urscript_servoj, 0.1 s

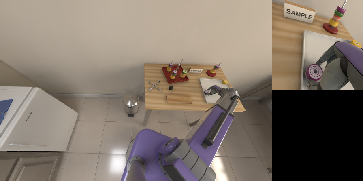R joints 30 77 141 33 -50 -30, 696 -255 21, 4 27 -96, 99 -17 0, 19, tips 15 20 121, 15 73 123, 6 36 86, -9 31 78, -18 32 70. Torso joints 706. Base. Camera 20 195 811, 49 19 -85, 36 -93 0
servoj([0.5258, 1.3511, 0.141, 0.5712, -0.8741, -0.5286])
rq_move(202)
set_thumb([0.015, 0.020, 0.121])
set_index([0.015, 0.073, 0.123])
set_middle([0.006, 0.036, 0.086])
set_ring([-0.009, 0.031, 0.078])
set_little([-0.018, 0.032, 0.070])
set_torso([0.706])
set_base([0.000, 0.000, 0.0000])

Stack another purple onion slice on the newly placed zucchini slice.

rq_move(212)
set_thumb([0.015, 0.023, 0.121])
set_index([0.015, 0.069, 0.123])
set_middle([0.006, 0.036, 0.085])
set_ring([-0.009, 0.031, 0.076])
set_little([-0.018, 0.032, 0.069])
set_base([0.000, 0.000, -0.0001])
